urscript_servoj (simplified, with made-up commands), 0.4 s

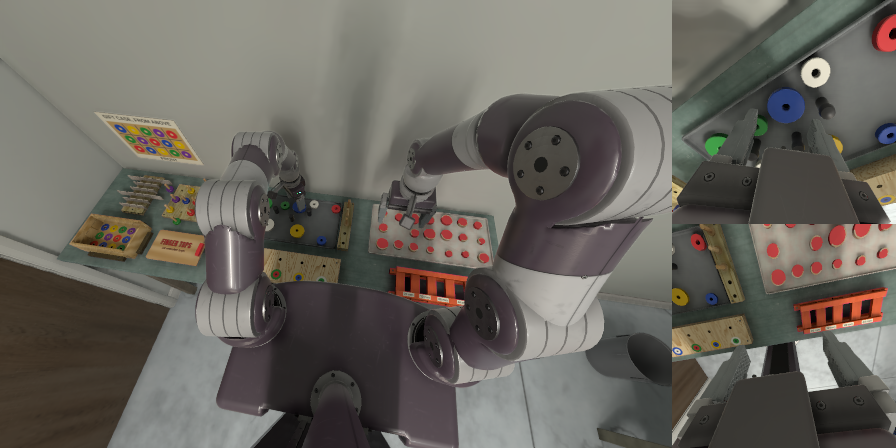R joints -16 9 8 126 0 37 16, 345 -106 319, 0 0 -100, 0 -100 0, 94. L joints 8 54 38 55 0 33 -51, 520 251 60, 0 0 -100, -68 -73 0, 65. Torso joints 838. Base. Camera 7 11 875, 47 7 -88, 16 -99 0
right: servoj([-0.2844, 0.1578, 0.1443, 2.1974, -0.0010, 0.6426, 0.2851])
right: rq_move(0)
left: servoj([0.1344, 0.9508, 0.6571, 0.9594, -0.0006, 0.5743, -0.8863])
left: rq_move(78)
set_torso([0.838])
set_base([0.000, 0.000, 0.0000])

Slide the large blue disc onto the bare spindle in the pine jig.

left: servoj([0.1349, 0.9844, 0.6478, 0.9397, -0.0007, 0.5726, -1.0684])
left: rq_move(77)
set_base([0.000, 0.000, -0.0001])
